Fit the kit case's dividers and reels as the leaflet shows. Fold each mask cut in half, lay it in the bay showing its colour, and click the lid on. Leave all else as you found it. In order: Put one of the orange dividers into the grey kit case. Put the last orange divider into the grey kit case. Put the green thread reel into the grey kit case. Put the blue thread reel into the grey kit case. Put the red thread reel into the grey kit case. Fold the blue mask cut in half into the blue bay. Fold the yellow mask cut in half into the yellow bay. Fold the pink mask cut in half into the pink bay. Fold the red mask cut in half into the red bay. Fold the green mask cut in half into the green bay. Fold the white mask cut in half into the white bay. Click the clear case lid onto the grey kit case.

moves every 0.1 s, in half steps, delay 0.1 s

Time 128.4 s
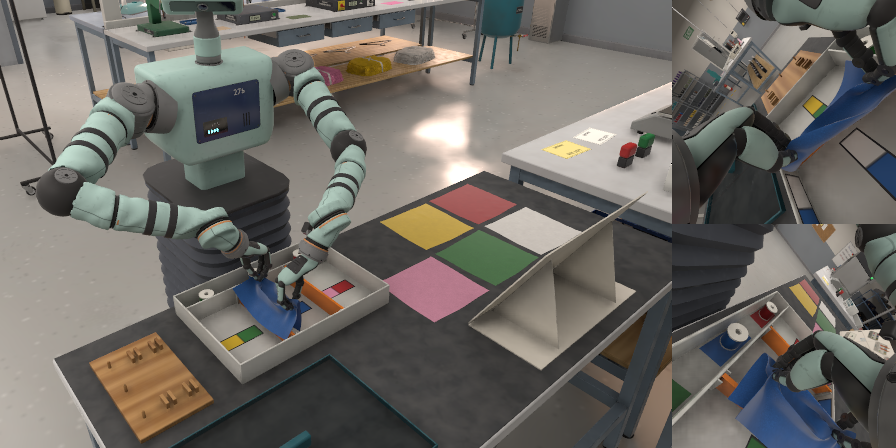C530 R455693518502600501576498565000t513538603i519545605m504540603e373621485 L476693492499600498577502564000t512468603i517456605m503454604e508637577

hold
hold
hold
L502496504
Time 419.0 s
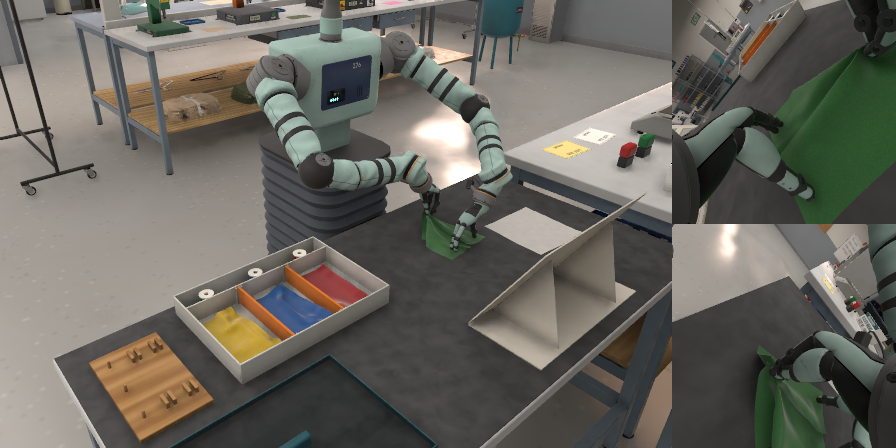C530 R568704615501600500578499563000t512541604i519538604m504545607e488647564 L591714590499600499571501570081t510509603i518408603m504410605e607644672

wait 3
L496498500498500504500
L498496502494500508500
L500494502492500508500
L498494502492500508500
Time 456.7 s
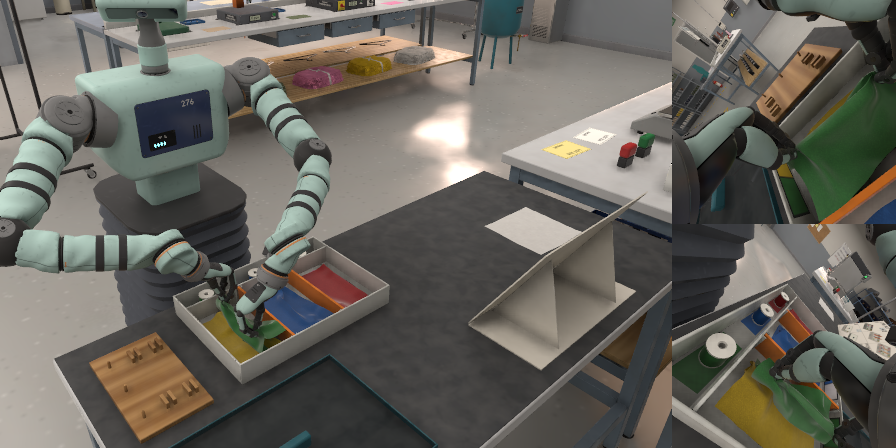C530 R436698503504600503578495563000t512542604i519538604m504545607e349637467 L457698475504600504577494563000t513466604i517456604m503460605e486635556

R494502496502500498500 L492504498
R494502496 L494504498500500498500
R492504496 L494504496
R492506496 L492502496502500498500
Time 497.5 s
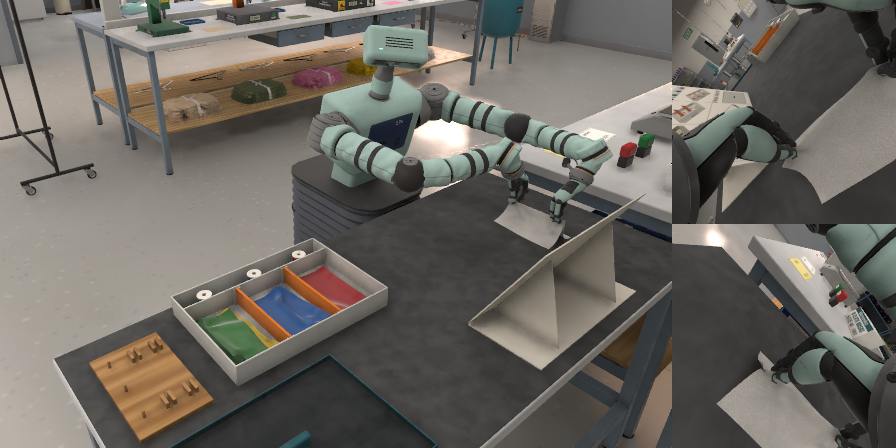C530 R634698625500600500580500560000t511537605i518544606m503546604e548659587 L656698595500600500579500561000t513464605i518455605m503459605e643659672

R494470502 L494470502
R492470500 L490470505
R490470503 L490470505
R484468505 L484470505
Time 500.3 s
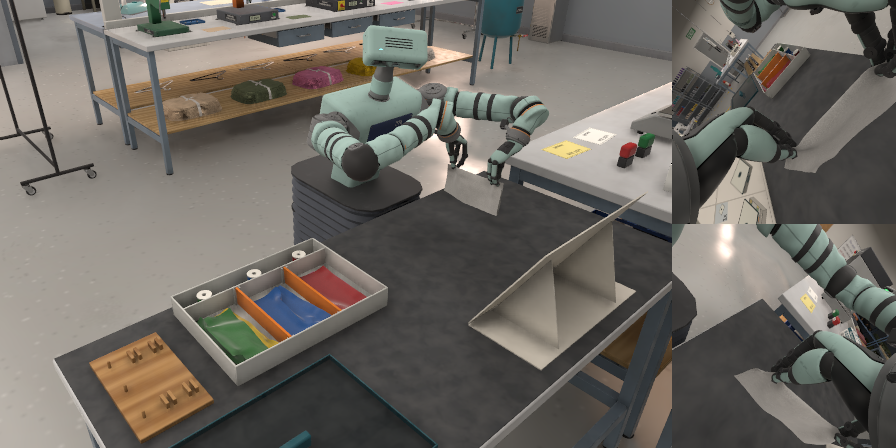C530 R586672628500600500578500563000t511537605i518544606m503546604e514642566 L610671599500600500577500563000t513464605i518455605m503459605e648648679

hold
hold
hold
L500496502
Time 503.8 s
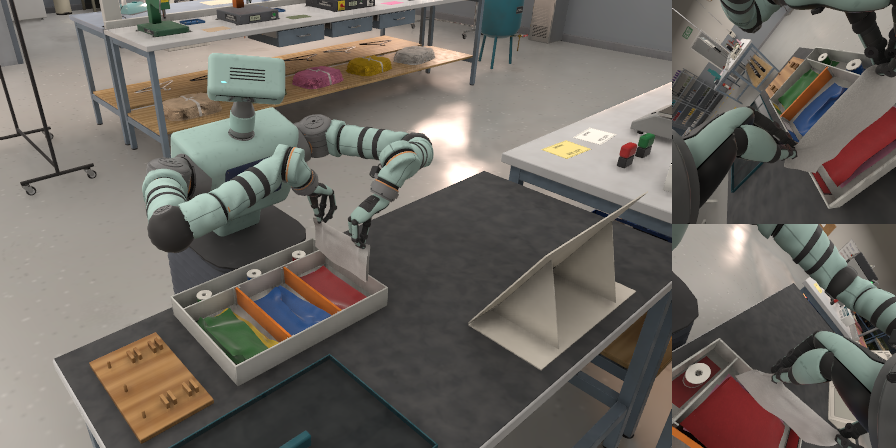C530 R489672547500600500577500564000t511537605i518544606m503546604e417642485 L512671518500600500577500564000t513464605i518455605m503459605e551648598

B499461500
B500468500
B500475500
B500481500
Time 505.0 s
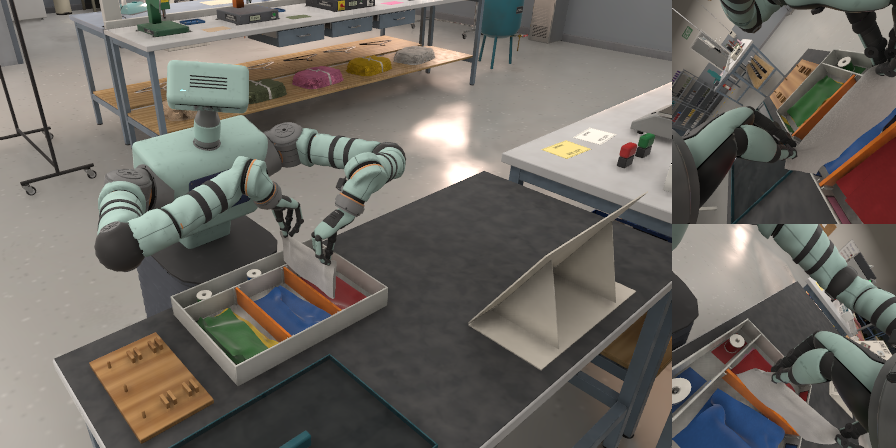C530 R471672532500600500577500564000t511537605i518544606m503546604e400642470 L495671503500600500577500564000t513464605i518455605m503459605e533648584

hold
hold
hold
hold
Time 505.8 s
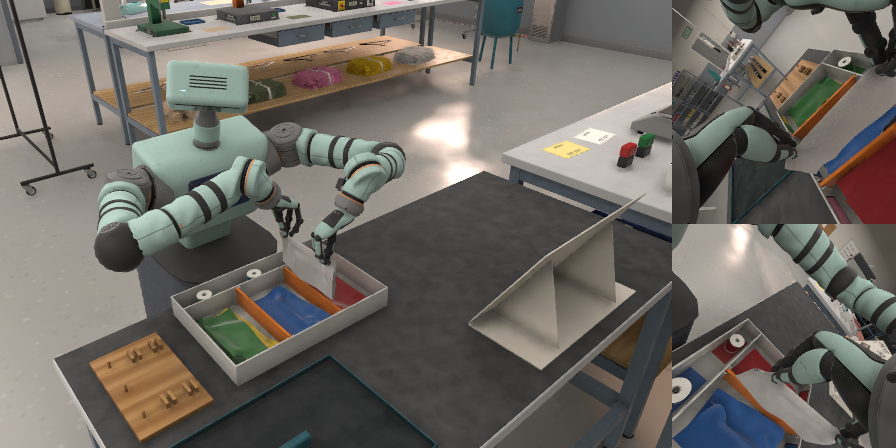C530 R471672532500600500577500564000t511537605i518544606m503546604e400642470 L495671503500600500577500564000t513464605i518455605m503459605e533648584

R494524502500502500500 L492524502
R494522504 L492524502500502500500
R494520504 L492522502
R494520502500502500500 L494520502
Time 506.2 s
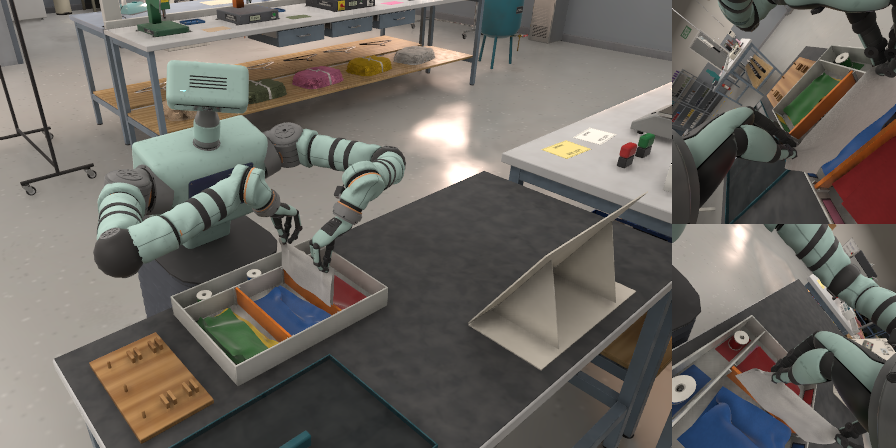C530 R470677532500600500577500564000t511537605i518544606m503546604e399645469 L494677503500600500577500563000t513464605i518455605m503459605e533651584

R494520502 L496520500
R496520502 L496518500
R498518500 L496518502
R498516500 L496518500
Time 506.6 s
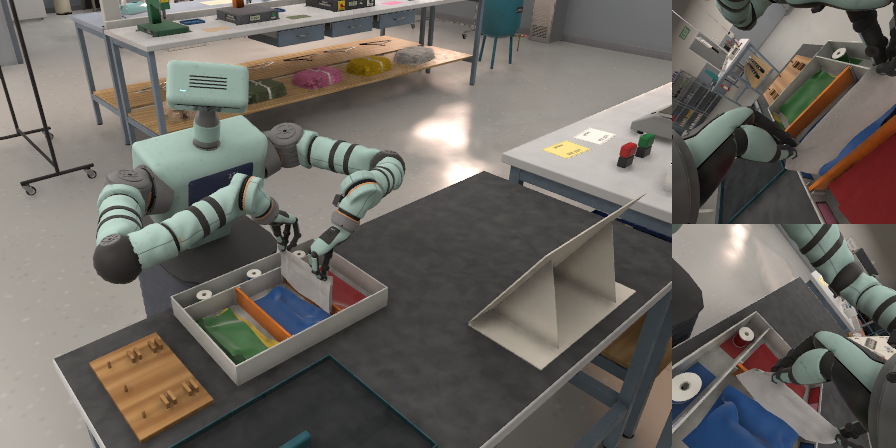C530 R469682532500600500578500563000t511537605i518544606m503546604e398648469 L493682503500600500578500563000t513464605i518455605m503459605e533654584

R496514500 L496514500
R494514498 L494514498
R490514497 L492512494500500498500
R488512493500500498500 L488510493
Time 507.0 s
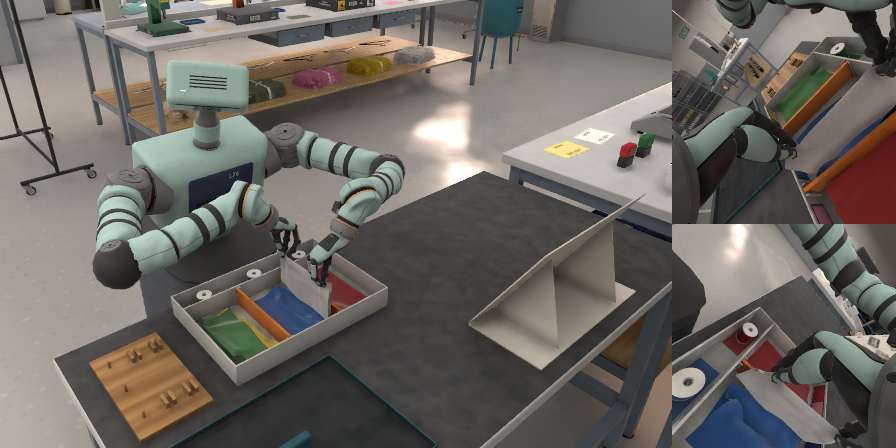C530 R469686532500600500578500563000t511537605i518544606m503546604e397651469 L492686503500600500578500563000t513464605i518455605m503459605e533657584

R485508491 L483510491
R483508491502500498500 L483510491500500498500
R483508489 L483508491502500498500
R483510489 L483508489
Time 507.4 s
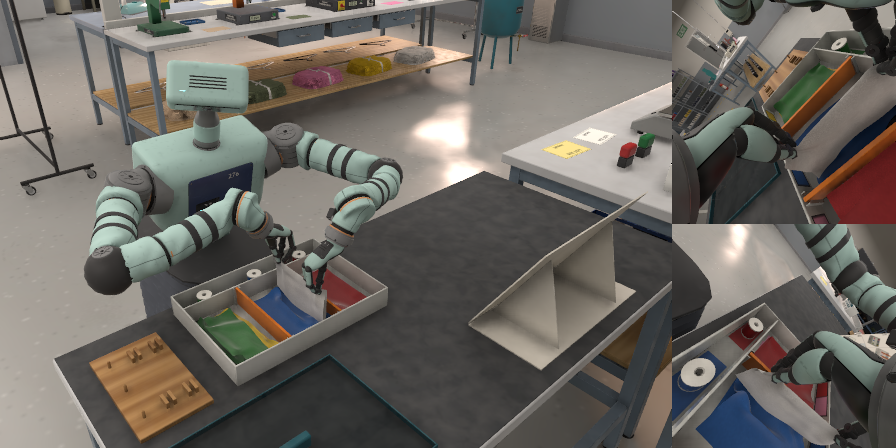C530 R466689530501600501578498563000t511537605i518544606m503546604e392654468 L489689501501600501578499563000t513464605i518455605m503459605e531658581

R483510489502500500500 L485508489500500498500
R483510489502500498500 L483510491500500498500
R483510491 L483510491502500498500
R483510491500500498500 L483510489
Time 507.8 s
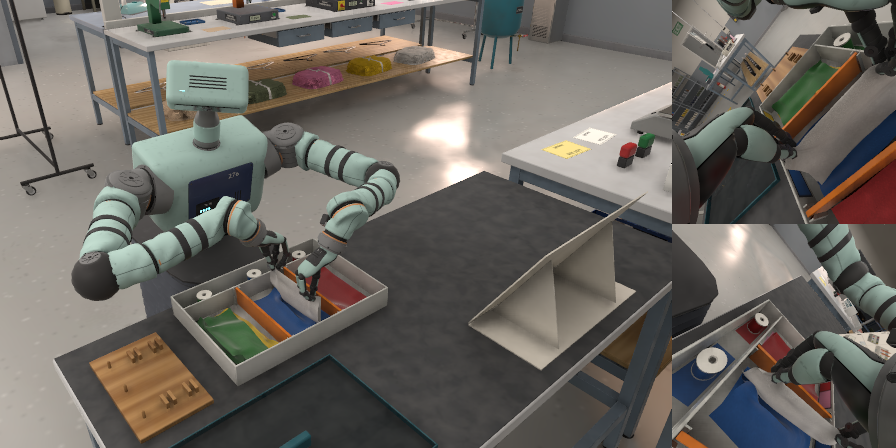C530 R463692527503600502578497563000t511537605i518544606m503546604e386656467 L486692498502600502578497563000t513464605i518455605m503459605e529659577

R483510489502500498500 L483510489500500498500
R483510491 L483510491500500498500
R485512491502500500500 L485510491502500498500
R487512491502500498500 L488510493502500496500
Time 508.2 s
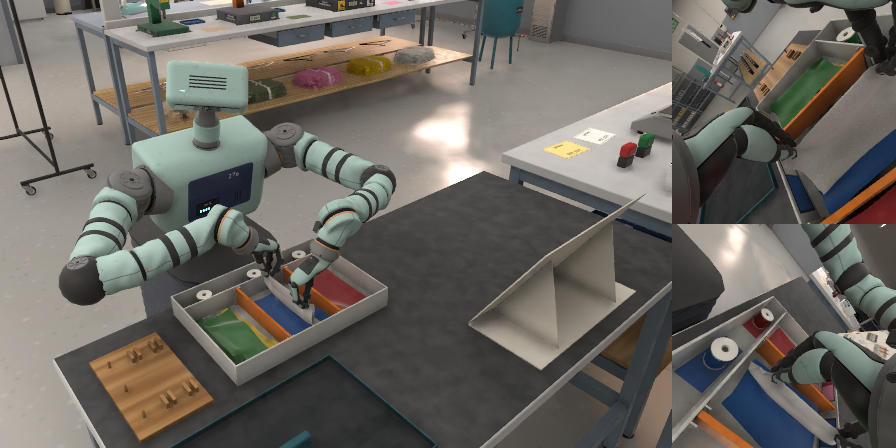C530 R459695524504600503578495563000t511537605i518544606m503546604e380658466 L483695495504600503578495563000t513464605i518455605m503458605e526660574

R488512493 L488512493
R488512495500500498500 L488512493500500498500
R490512495502500498500 L488512495502500498500
R490510495 L490510495
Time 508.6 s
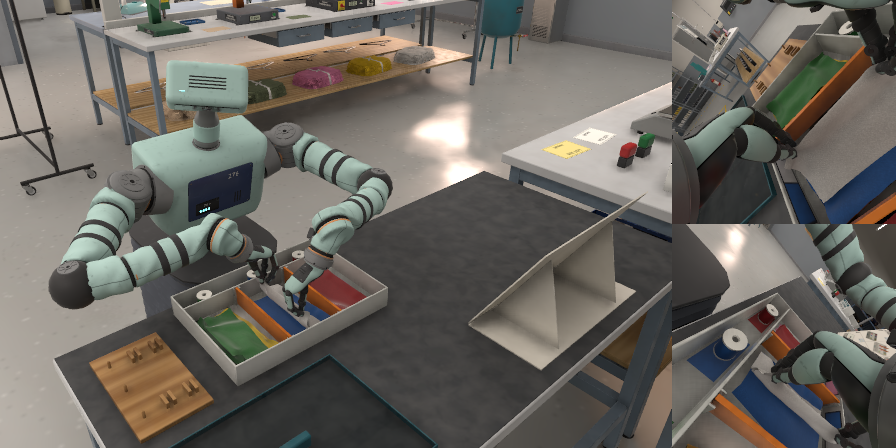C530 R457698522506600504577493563000t511537605i518543606m503546604e375661467 L480698493506600504578493563000t513464605i518455605m503458605e524661571

R492506496 L494504498
L498500502
hold
hold
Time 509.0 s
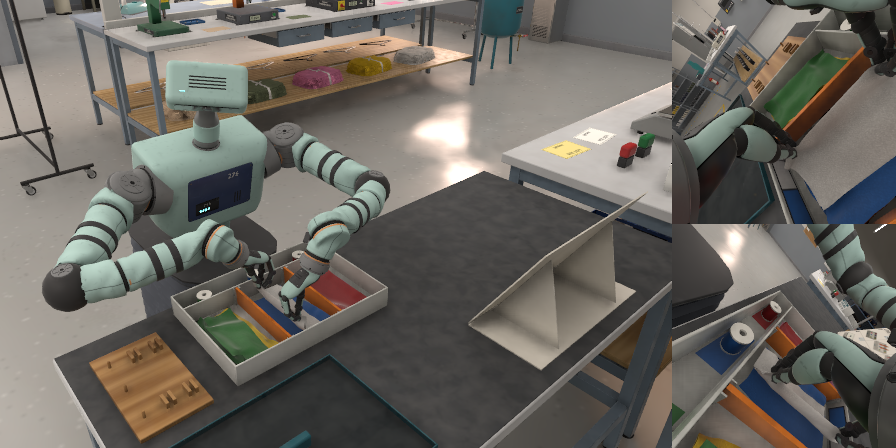C530 R455700520506600505577492563000t511537605i518543606m503546604e372662467 L478700492506600505577492563000t513464605i518455605m503458605e523662570

L498496502
R500496502500500498500
R500498502 L498498502
R498504502 L498504500
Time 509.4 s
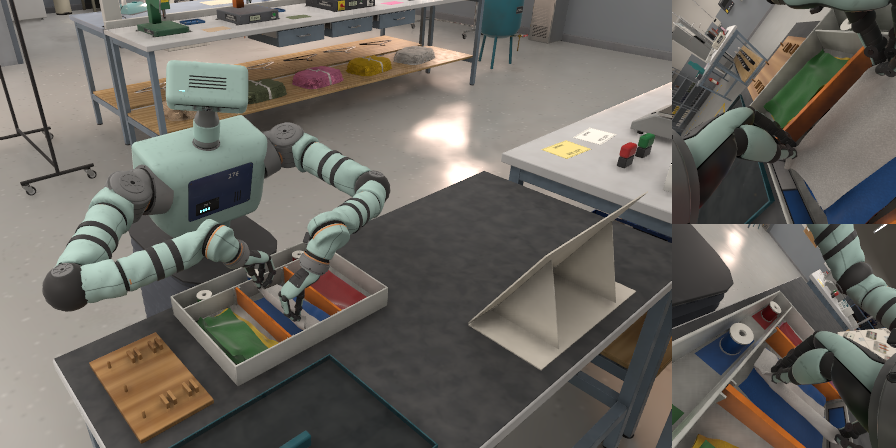C530 R455700520506600505577492563000t511537605i518543606m503546604e372662467 L478700492506600505577492563000t513464605i518455605m503458605e523662569

R496508500498500502500 L498508500
R496508500 L496506500498500502500
R498506500 L496506500
R496508500 L496506500
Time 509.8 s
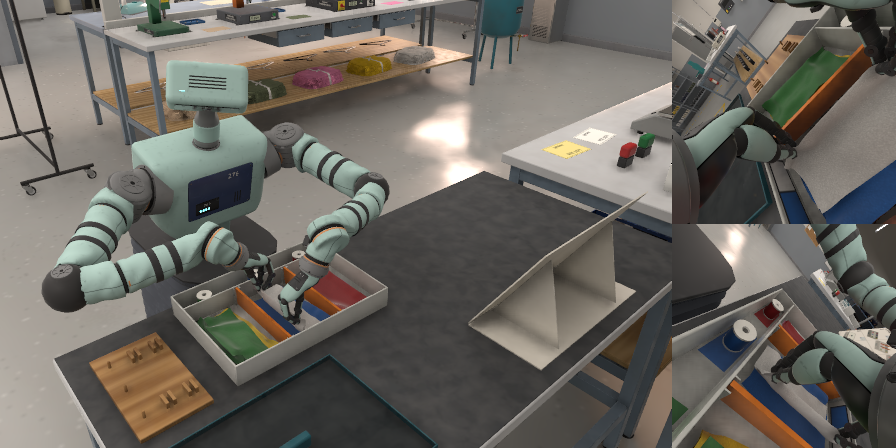C530 R455702520506600504577493563000t511537605i518543606m503546604e372663467 L478702491506600505577493563000t513464605i518455605m503458605e522663569

R496506500 L496506500
hold
R500498502
R500498502498500502500
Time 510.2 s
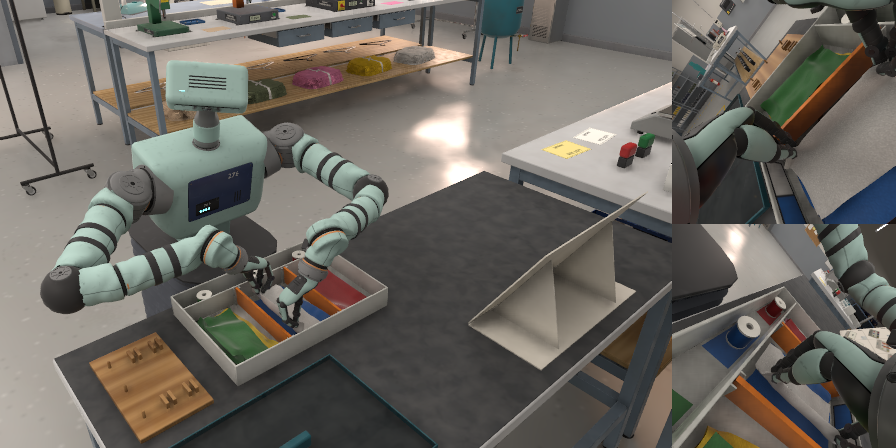C530 R454704520506600504577493563000t511537605i518543606m503546604e371664467 L477704491505600504578493563000t513464605i518455605m503458605e522664569

hold
hold
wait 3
R502498504
hold
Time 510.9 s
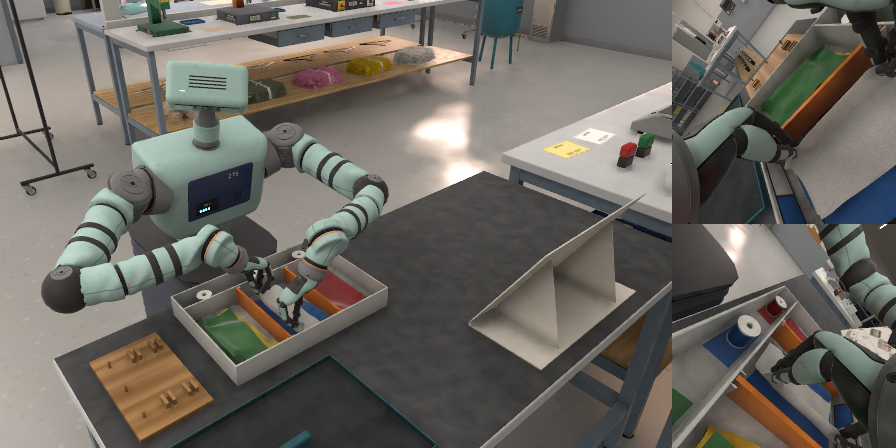C530 R454704520505600504577494563000t511537605i518543606m503546604e371664467 L477704491505600504578493563000t513464605i518455605m503458605e522664569

hold
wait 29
Rt503519492i498486494m501497499 Lt502482493i498509496m501504497
Rt502506497i499497498m501502500 Lt501495497i499501498m501497499
Rt502492499i499507499m500507501 Lt500508499i499493500m500489500
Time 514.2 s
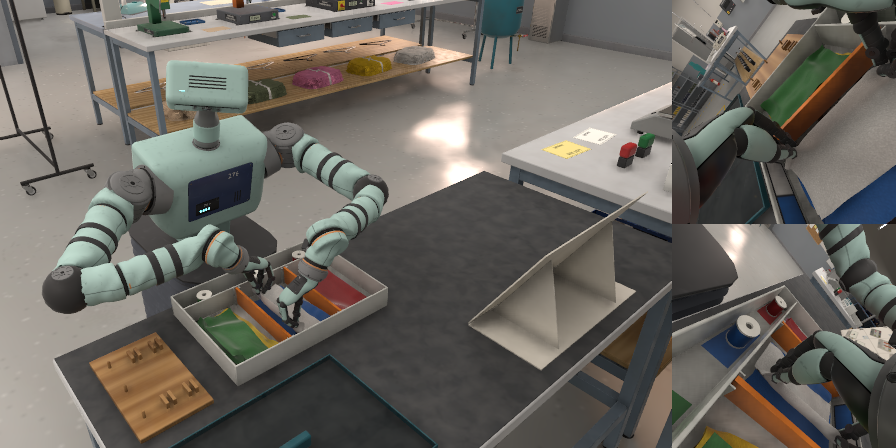C530 R454704520505600504577494563000t511537605i520542606m503546604e372664467 L477704491505600504578493563000t512464605i518455605m503458605e522664569

Rt502488500i497510500m500508501 Lt500512500i500491500m500489500
Rt503485499i499513499m500508501 Lt500514499i500491500m500489500
Rt501490500i499509500m500504501 Lt500509500i500495500m500495500
Rt500496500i500504500m500501500 Lt500504500i500499500
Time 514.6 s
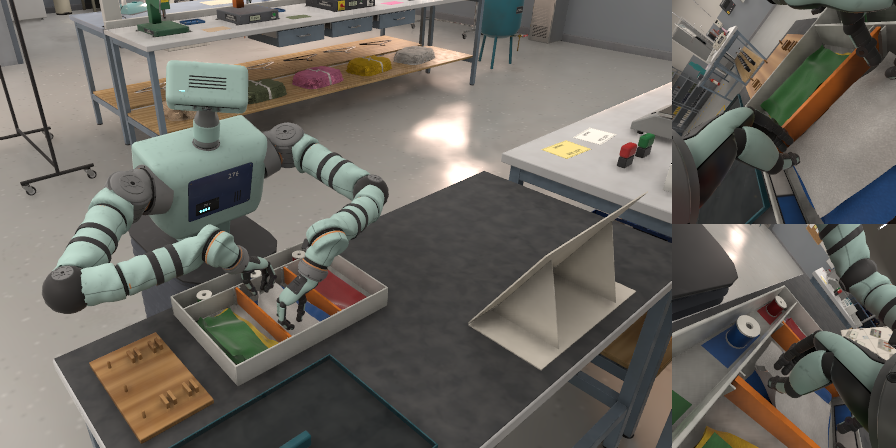C530 R454704520505600504577494563015t513526604i518553605m503555605e372664467 L477704491505600504578493563016t512474604i518446605m503446605e522664569

hold
Rt500501500 Lt500499500
Ri500499500
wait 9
L500498502
hold
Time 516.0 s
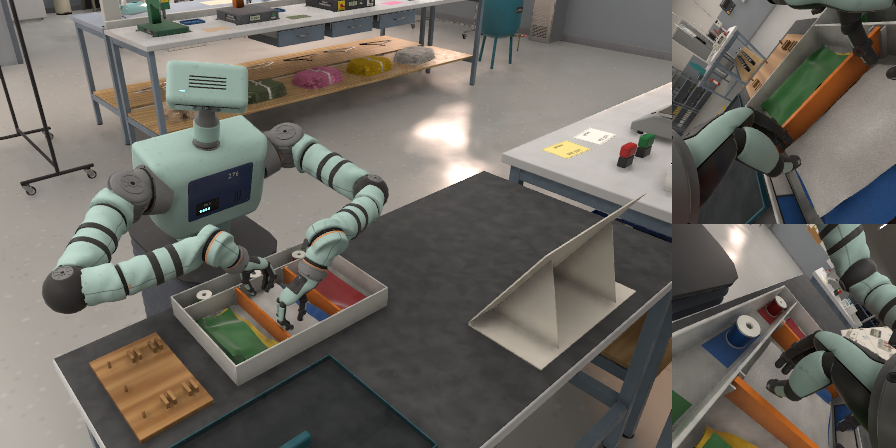C530 R454704520505600504577494563018t513524604i518554605m503555605e372664467 L477704491505600504578493563018t512476604i518446605m503445605e522664569

hold
R498496502 L500496504498500502500
R498492502 L500492502
R498486502498500502500 L498486502496500504500
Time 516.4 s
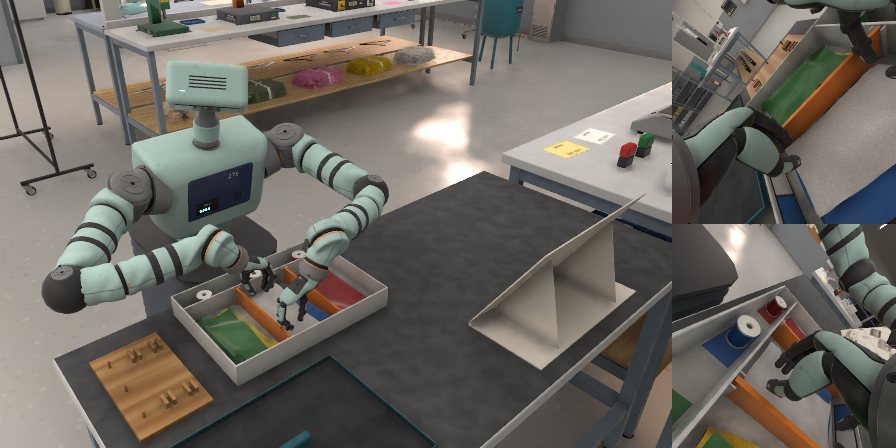C530 R454704520505600504577494563018t513524604i518554605m503555605e371664467 L477704491504600504578494563018t512476604i518446605m503445605e522664569

R496484500496500504500 L496484502496500504500
R496484500496500506500 L498484502496500504500
R498482502496500506500 L500482502496500504500
R498482502496500504500 L500480502496500504500
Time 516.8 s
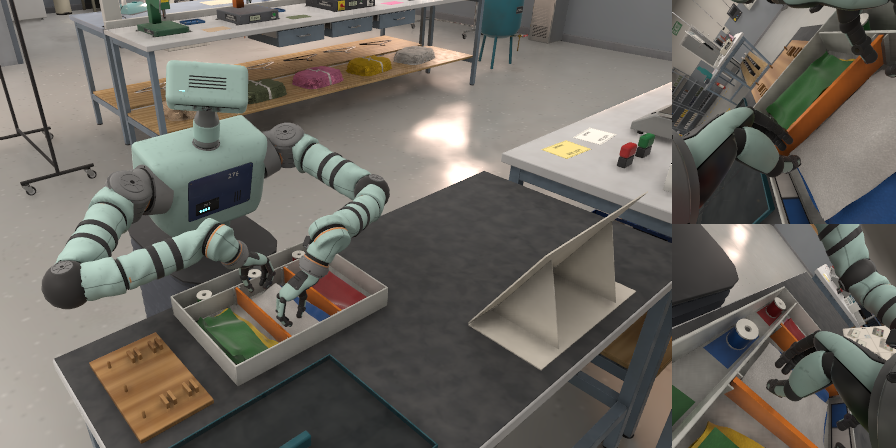C530 R453701519502600502578498563018t513524604i518554605m503555605e372661467 L477701490501600501578498563018t512476604i518446605m503445605e522664570

R498478502 L500476502
R498472502 L500474502
R500470504 L500470504
R502470504 L502468504
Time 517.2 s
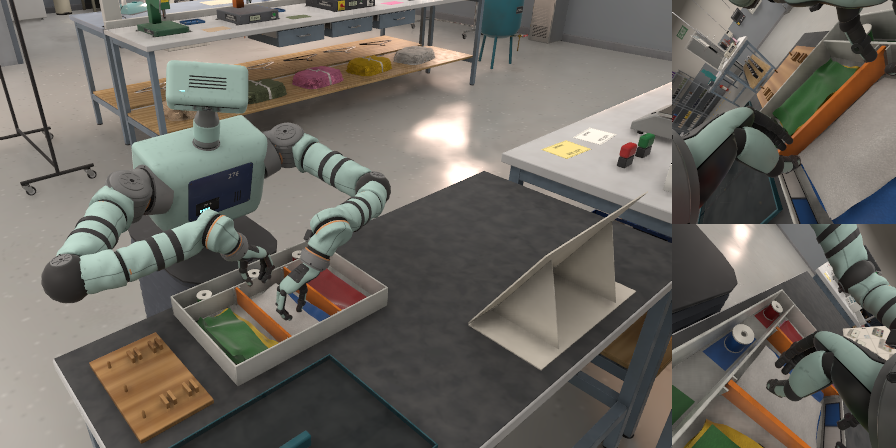C530 R453696519500600500578500563018t513524604i518554605m503555605e373657466 L477696490500600500578500563018t512476604i518446605m503445605e523663570

R502468504 L502468504500500502500
R500468506 L502468504
R500468506 L502468502
R500470504 L502470502
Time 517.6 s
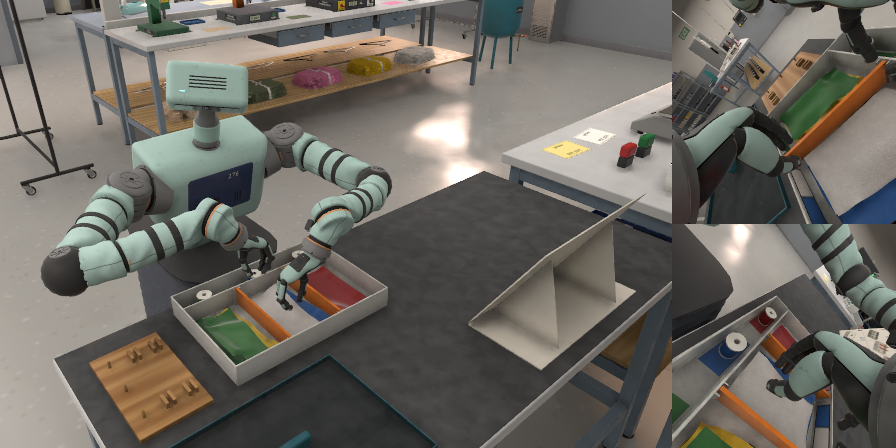C530 R453689520500600500578500563018t513524604i518554605m503555605e374652466 L477689491499600500578501563018t512476604i518446605m503445605e524659570

R500482504 L500482504
L500492504
R500496502
hold
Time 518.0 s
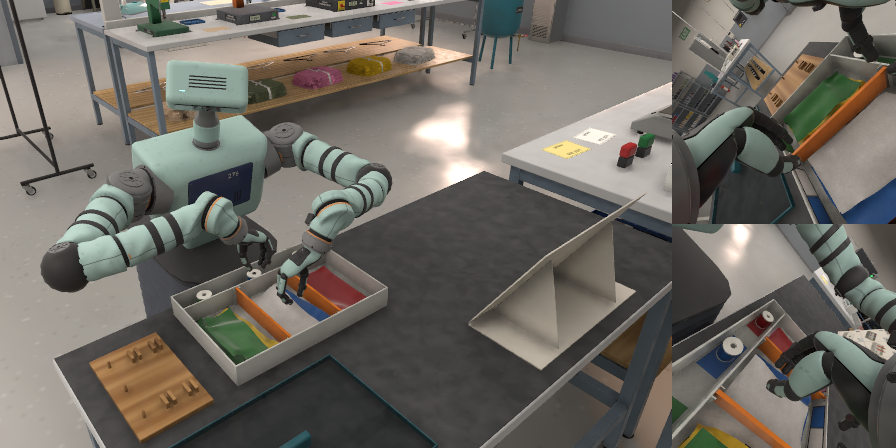C530 R453686520500600500578500563018t513524604i518554605m503555605e375650466 L478686491499600500578501563018t512476604i518446605m503445605e524657570

R498496500500502500500t500496500i500504500m500503500
R498496492500506500500t500491500i500509500m500509500 L502496506
R497496480500510500500t500486500i500514500m500514500 L505494512
R498494468498516500500t500488500i500512500m500512500 L509494515
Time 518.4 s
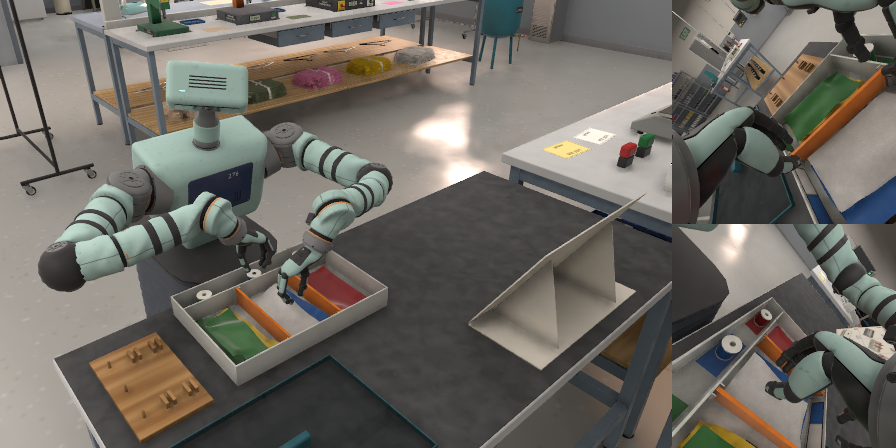C530 R453686518500600500580499561028t513519604i518560605m503560605e374650466 L478686491499600500578501563018t512476604i518446605m503445605e524657570

R497490456498522500500 L511492519
R495488442500526500500m500503500 L516490525
R492488432500530500500 L520490529
R492488428498534500500 L522490531
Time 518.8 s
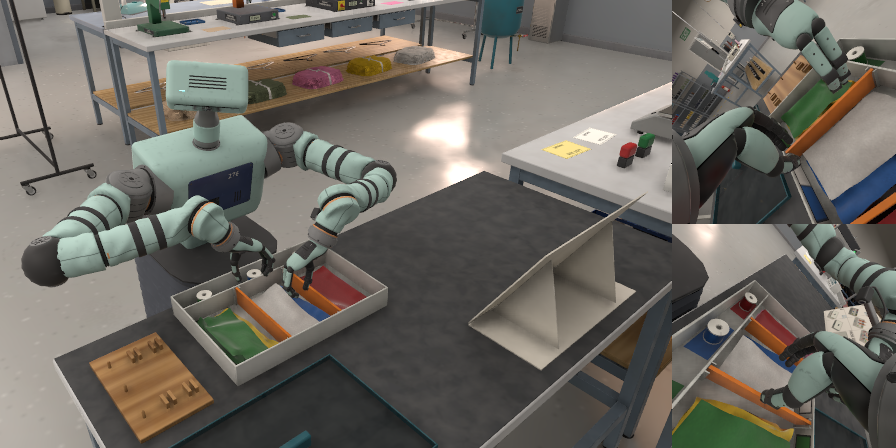C530 R452685506500600501589499546047t513510604i518569605m503569605e366648467 L481685495499600500578501563018t512476604i518446605m503445605e527656574

R494488426498534500500 L520490531
R494488428500534500500 L520490531
R496488428500534500500 L520488529
R500490428498534500500 L520488529
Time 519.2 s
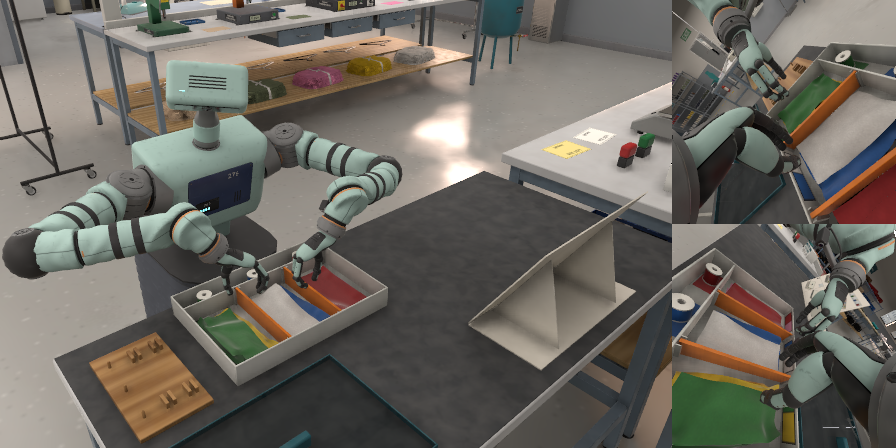C530 R451683490500600501598500521048t513509604i518569605m503570605e358644469 L486683502499600499578501563018t512476604i518446605m503445605e531656580

R504494428498534500500 L520490531
R512498431498532500500 L522490531
R518502433498530500500 L522490529500500498500
R524506432498530500500 L520490529
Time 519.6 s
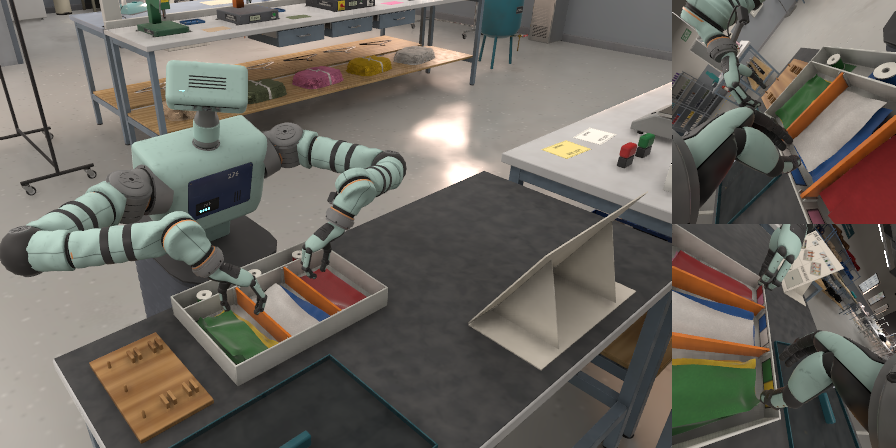C530 R453682473500600500600500496048t513509604i518569605m503570605e356643470 L491682508500600499578501563018t512476604i518446605m503445605e534655587

R526506432498530500500 L520488529
R526506432498532500500 L520488531
R526506432498532500500 L520490531
R526506432498530498500 L520490529
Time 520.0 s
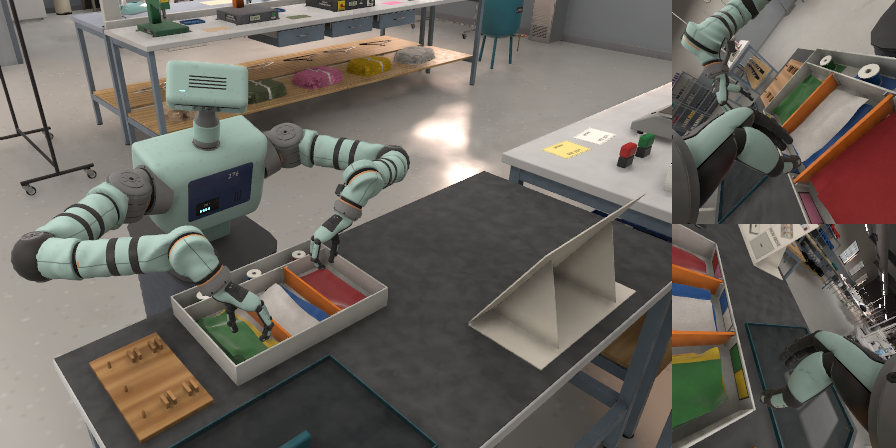C530 R459684457500600501596500472048t513509604i518569605m503570605e362645468 L495680514500600499578500563018t512476604i518446605m503445605e537654593

R526506432498530498500 L520490529
R528506432498530500500 L520488531
R528506434498530500500 L520488529
R526506434496532500500 L520490529
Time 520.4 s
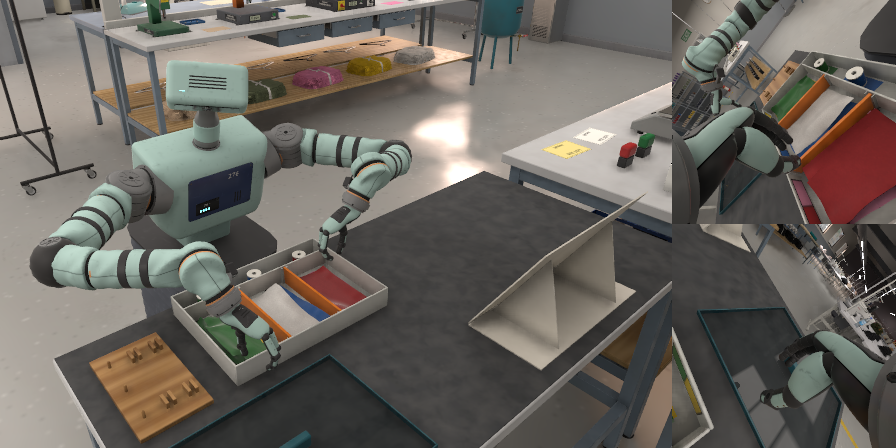C530 R465686441500600501587501451048t513509604i518569605m503570605e370648466 L500678521500600499578500563018t512476604i518446605m503445605e539653600

R526506434496530500500 L520490529
R528510434498530498500 L520490531
R530514436498528498500 L520490529
R531522442496520500500 L520488529
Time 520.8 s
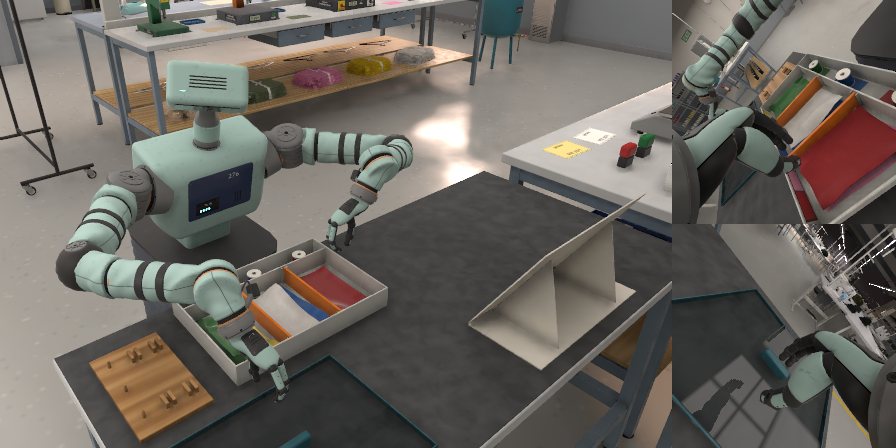C530 R471689426500600501573501432048t513509604i518569605m503570605e382650466 L504676527500600499578500563018t512476604i518446605m503445605e541652607

R533530448496514500500 L520490529
R529530456498510498500 L516490525
R526526466498508498500 L513490521
R519518477 L509492515
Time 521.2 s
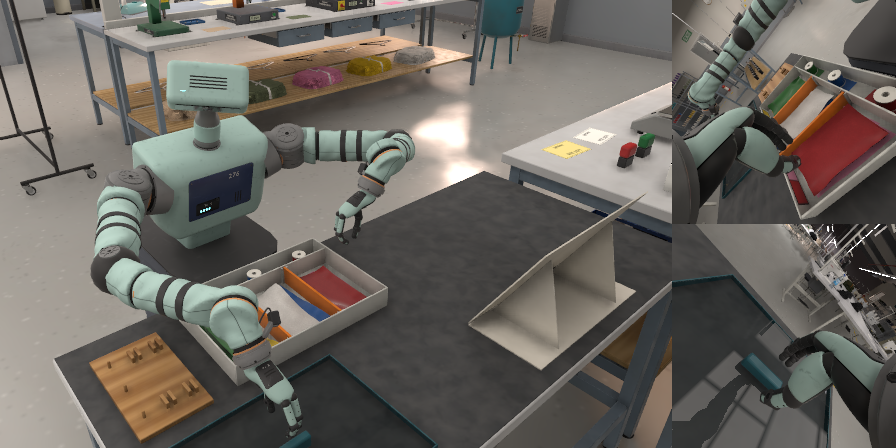C530 R478696414500600501565501424048t513509604i518570605m503570605e396653468 L508674532500600499578500563018t512476604i518446605m503445605e541650614

R513512485496502500500 L505496512
R506506496498502500500 L500496508
R500500502
hold
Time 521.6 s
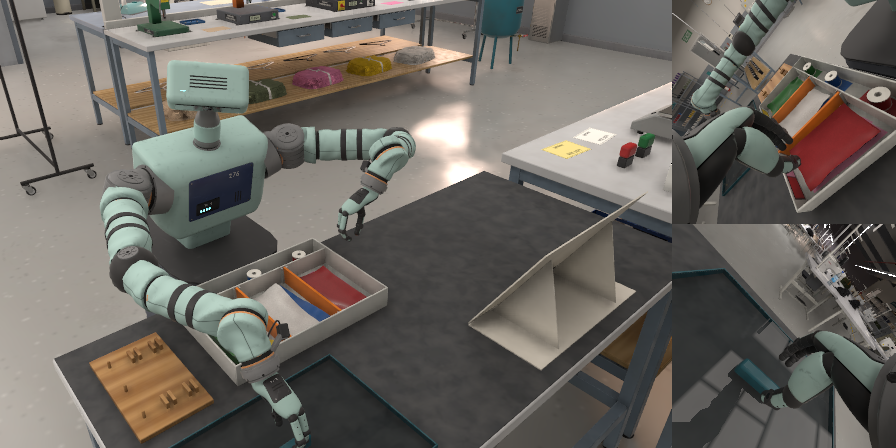C530 R480699411500600500564500423048t513509604i518570605m503570605e403655471 L510674534500600499578500563018t512476604i518446605m503445605e541650616

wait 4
R496496504
hold
hold
hold
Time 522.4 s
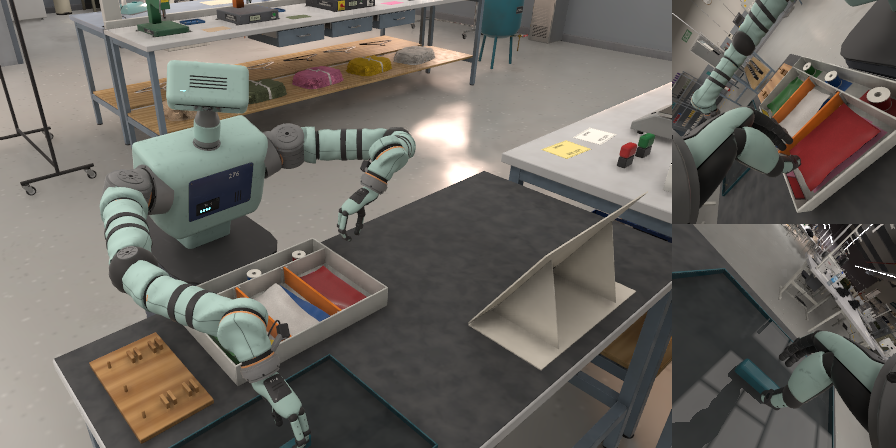C530 R480699411500600500564500423048t513509604i518570605m503570605e403655471 L510674534500600499578500563018t512476604i518446605m503445605e541649616

R496498504t500506500i500495500m500495500
R496504504
R498506502i500495500m500495500
R498508502t500504500m500499500
R498508504t501513498i500492499m500496499
